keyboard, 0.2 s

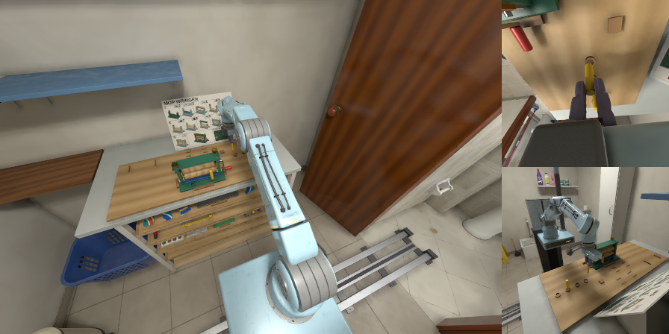R -108 559 748, 1 100 0, -42 0 91, 13. Base. Camera 1544, 0 72 70, 100 0 0

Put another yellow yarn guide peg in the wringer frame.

> a33 r21 s19 q9 x13
